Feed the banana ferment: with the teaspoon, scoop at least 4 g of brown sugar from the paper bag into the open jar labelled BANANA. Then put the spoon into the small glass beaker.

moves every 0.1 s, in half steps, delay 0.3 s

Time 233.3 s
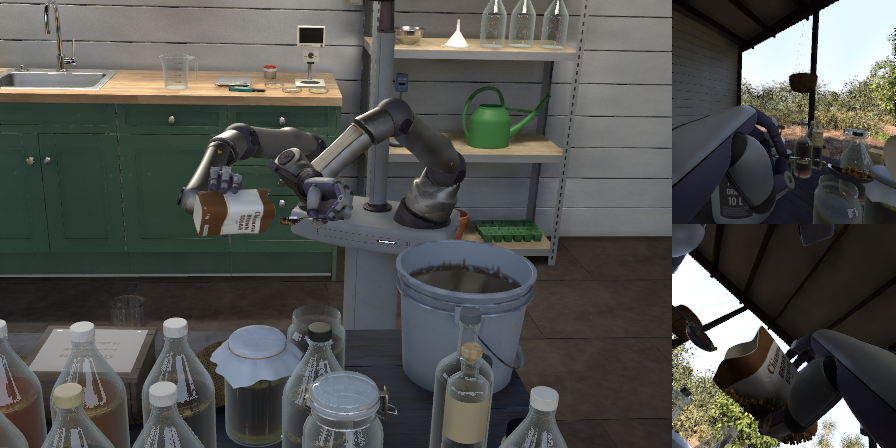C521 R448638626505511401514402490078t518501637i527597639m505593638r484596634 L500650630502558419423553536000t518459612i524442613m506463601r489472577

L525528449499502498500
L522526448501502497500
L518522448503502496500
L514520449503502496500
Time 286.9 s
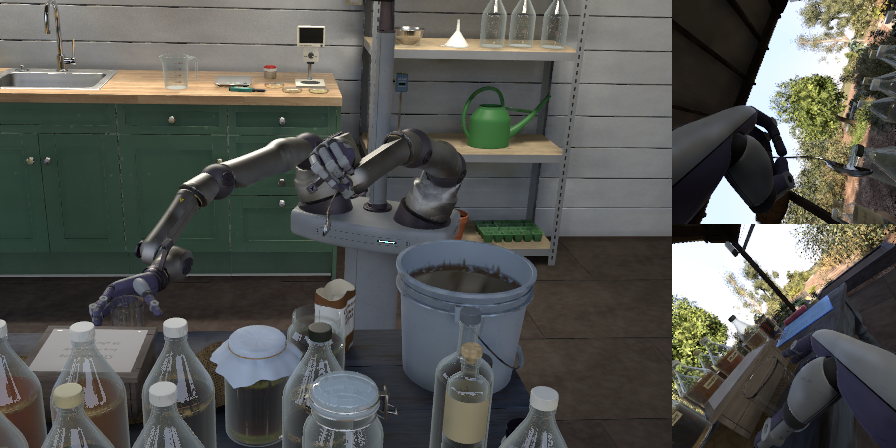C521 R392703634525518405403500475106t516487635i528615637m505616638r482616634 L505617592535535413552570549000t518459612i524442613m506464602r489472577

R503500496t500510501i499494501m500495500r500495500
R506500495
R506500495t500508501i499494500m500495500
Rt500506500i500495500m500495500r500496500
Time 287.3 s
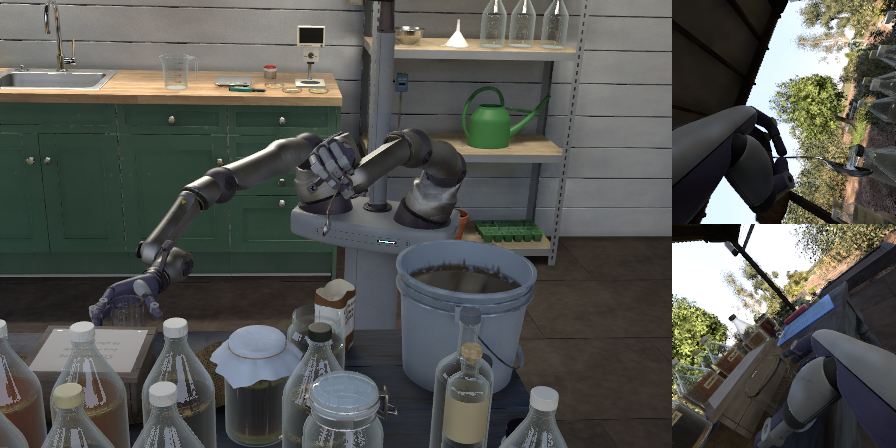C521 R392703632524518405403500475106t516487635i528615637m505616638r482616634 L505617592535535413552570549000t518459612i524442613m506464602r489472577

Rt500506500i500495500m500495500
Ri499495500m500495500r500496500
Rt500506500i500495500m500495500r500496500
Rt500506500i500495500m500495500
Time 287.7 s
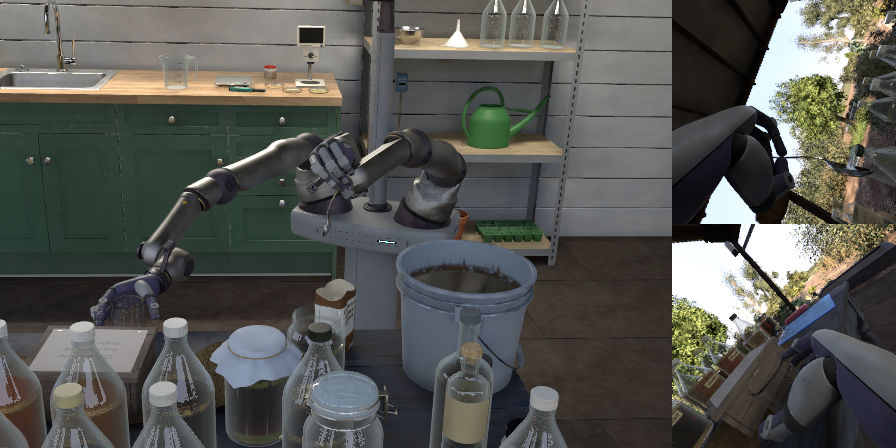C521 R393703631524518405403500475095t516498637i528607638m506610638r483611634 L505617592535535413552570549000t518459612i524442613m505464602r489472577

Rt500506500i500495500m500495500r500496500
Rt500505500i500495500m500495500r500496500
Rt500505500i500495500m500495500
Rt500504500i500495500m500495500r500496500
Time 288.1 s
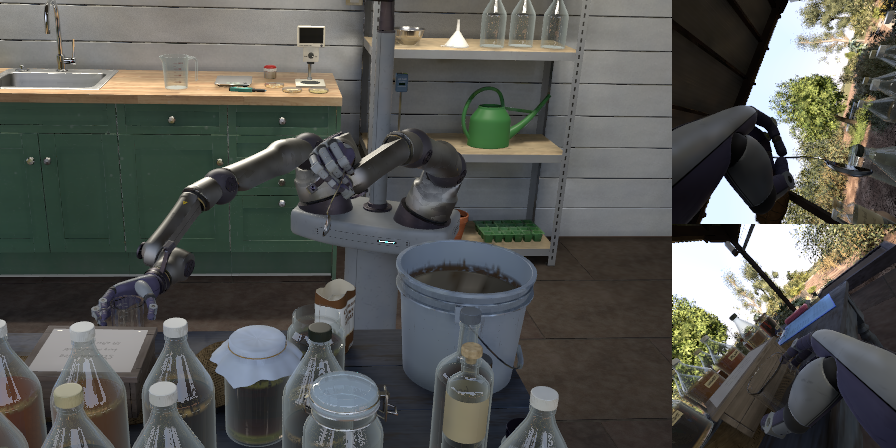C521 R393703631524518405403500475081t517505637i527601638m506603638r483606634 L505617592535535413552570549000t518459612i524442613m506464602r489472577

Rt500504500i500495500m500495500r500496500
Rt500504500i500495500m500495500r500496500
Rt500499500i500500501m500495500r500496500
Ri500501500m500499500r500496500
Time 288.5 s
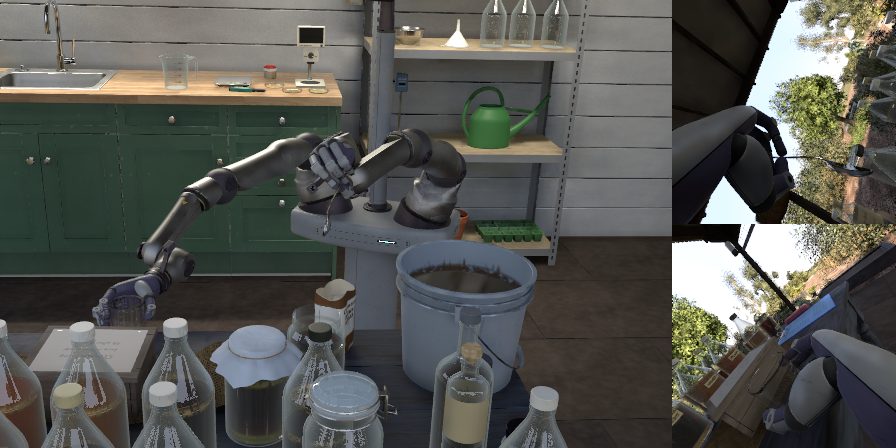C521 R393703631524518405403500475069t516511637i526595638m506597638r484602634 L505617592535535413552570549000t518459612i524442613m505464602r489472577

R500498500t500505500i500497500r501491500 L495502503502502499500
R500494500t501511500i500494500m500499500 L484504508
R505486502498498501500t501514500i499493500m500497500 L466510518501504497500
R511478504498494501500t501513499r500499499 L446518527504508494500
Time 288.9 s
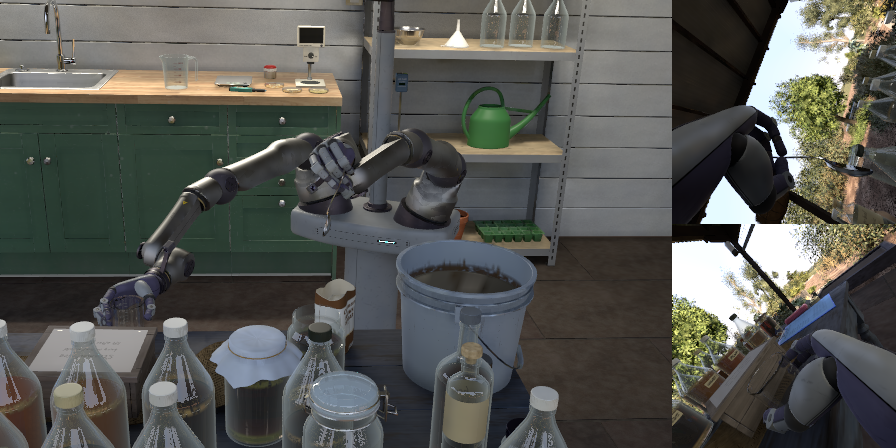C521 R393703631524518405403500475067t516510637i526594639m505593638r484596634 L505617592535535413552570549000t518459612i524442613m505464602r489472577

R521474508499488503500 L435520535503512492500
R536476510498480505500t500512499 L426526539505514491500
R547478511497474508500i500493499 L423528543505514491500
R552478511497470508500m500497499r500498500 L421530543506514493500
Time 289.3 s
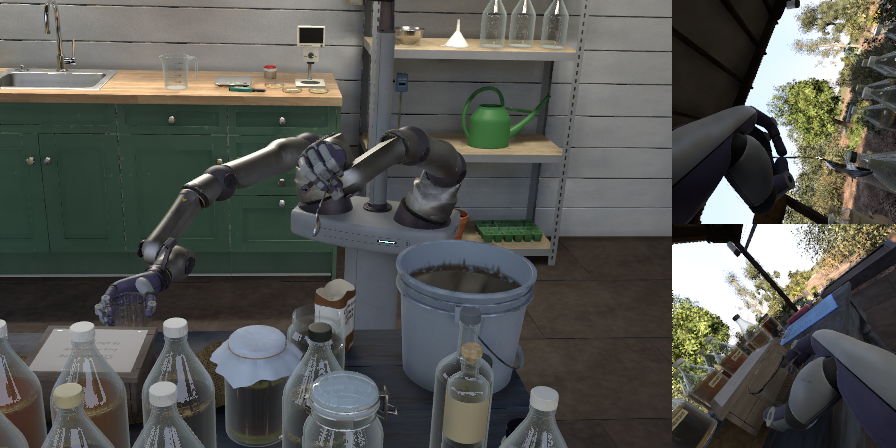C521 R394701632525517405403500474064t517512637i526593638m506593638r484593634 L499619595534535413555568549000t518459612i524442613m505464602r489472577

R553478510499468507500 L425528544506514493500
R553478510499466507500 L424528546505514491500
R553478510501466506500 L424530546505514491500
R553478509501468506500 L426530545505514491500
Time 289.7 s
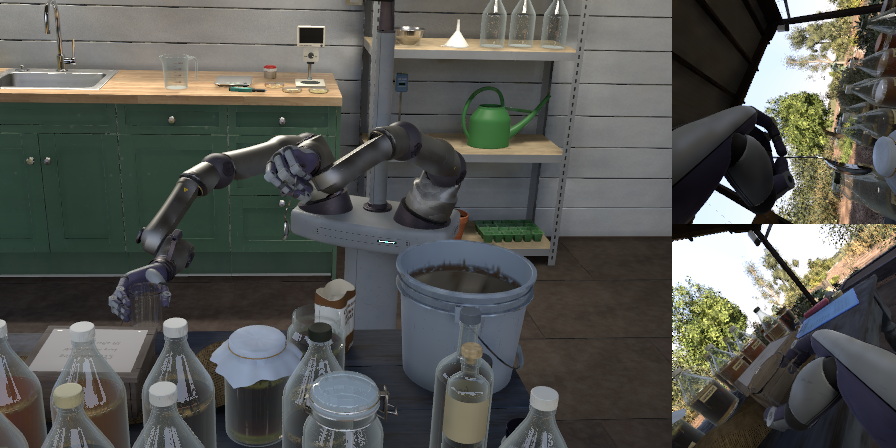C521 R404696634542517411410494457064t516513637i526593638m506593638r484594634 L481625605526537411564562544000t518459612i524442613m505464602r489472577

R553478509501468506500 L425530548506514493500
R548478508502468508500 L426530550504514494500
R548474508502468508500 L427532552503514492500
R548478508501470506500 L430532553503516492500
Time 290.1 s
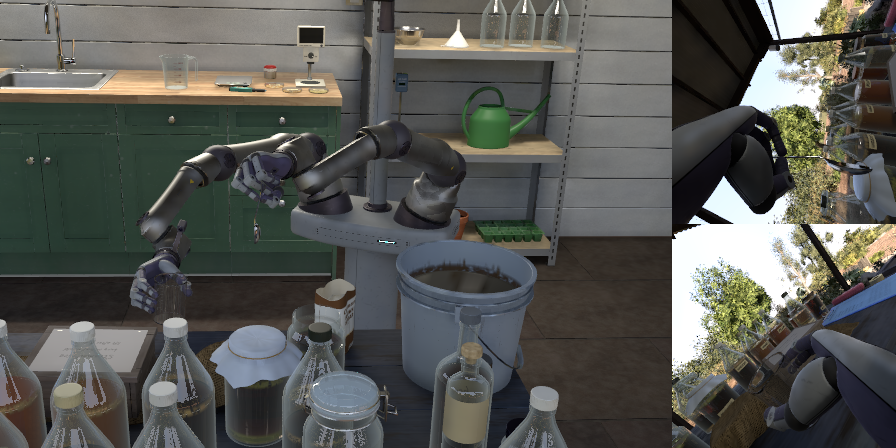C521 R417691637561519423424490436064t516513637i526593638m505593637r484594634 L464632615519538410573556539000t518459612i524442613m505464602r489472577

R541482507501474506500 L431530552504516494500
R529488504502482504500 L436528547504514494500
R514492502501490502500 L450524539502510495500
R505496502 L464516528501508497500
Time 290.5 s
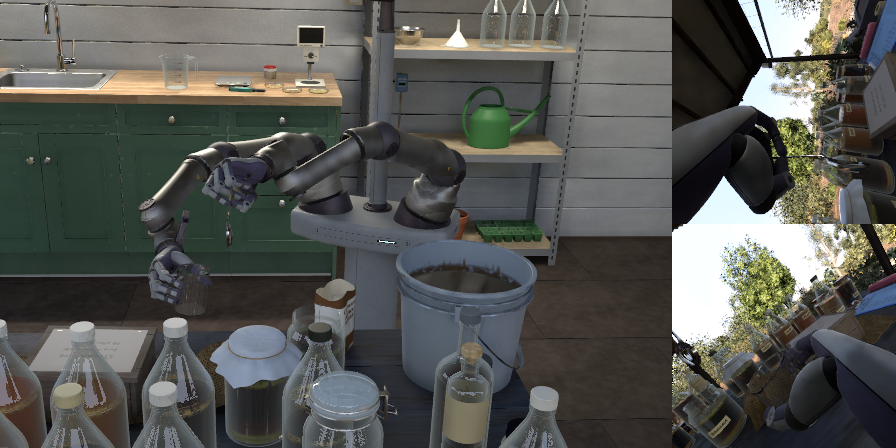C521 R428686640576523440441487420064t516513637i526593638m505593637r484594634 L448639626512540409580551532000t518459612i524442613m506464602r489472577

L481510516501506497500
hold
L498498501500500500500
hold
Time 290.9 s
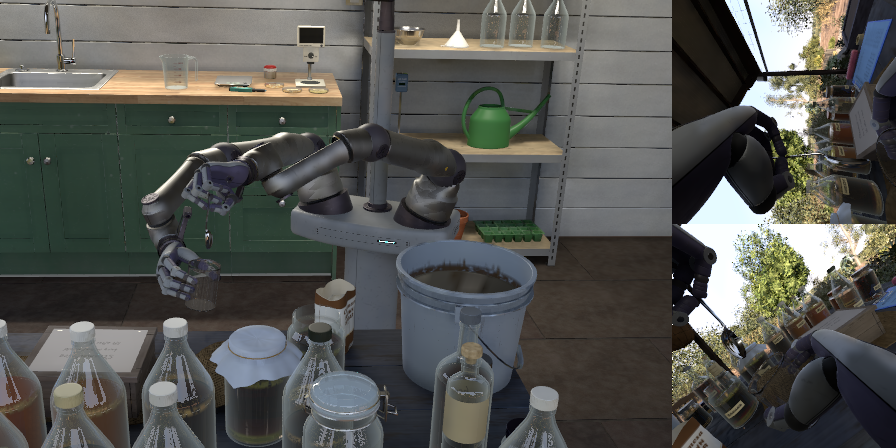C521 R432685641581525447449486415064t516513637i526593638m505593637r484594634 L436644634506541409584548527000t518459612i524442613m506464602r489472577

hold
hold
L501508497
L498520496502500499500
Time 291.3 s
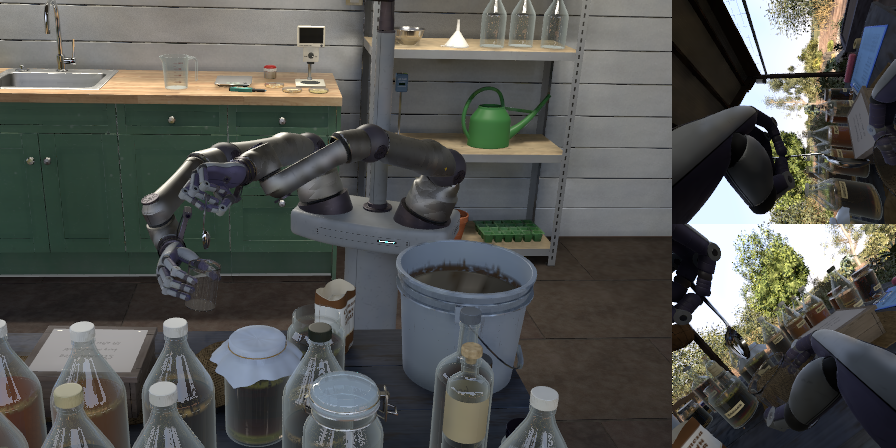C521 R432685641581525447449486415064t516513637i526593638m505593637r484594634 L435644635505541409584547526000t518459612i524442613m506464602r489472577

L497534493503498496500
L494544492
L492554493500498496500
L493556494502498495500
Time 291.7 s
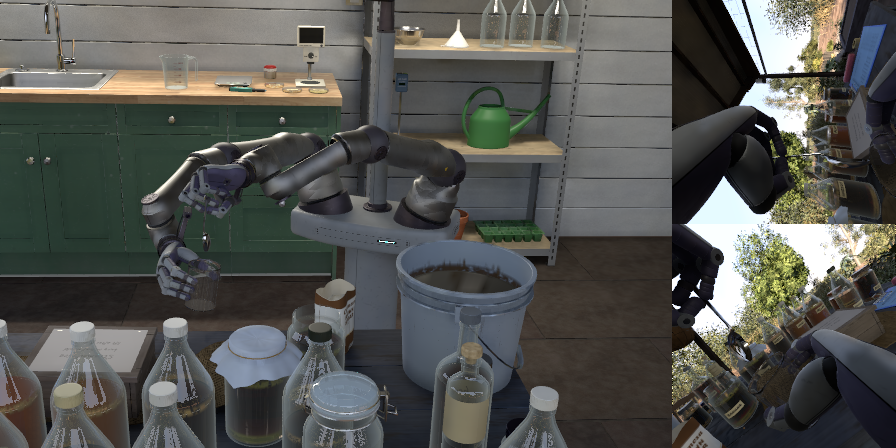C521 R432685641581525447449486415064t516513637i526593638m506593637r484594634 L435646635505542409585547526000t518459612i524442613m506464602r489472577

L493558494502498495500
L493556494501498497500
L492556497501498497500
L495548498501498497500
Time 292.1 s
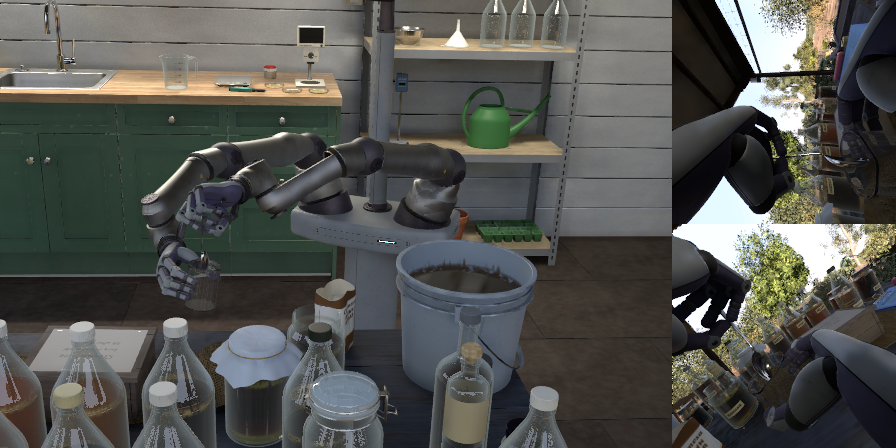C521 R432685641581525447449486415064t516513637i526593638m506593637r484594634 L434657633508543410586543528000t518459612i524442613m506464602r489472577

L496536497
L496528497
L497520499
L498518501
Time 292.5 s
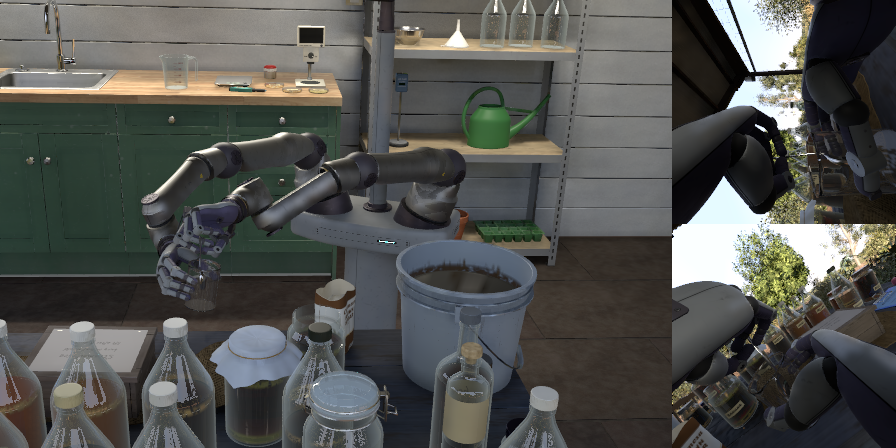C521 R432685641581525447449486415064t516513637i526593638m505593637r484594634 L433669632510543410586541530000t518459612i524442613m505464602r489472577

L499512498
L497508499
L498504501
hold
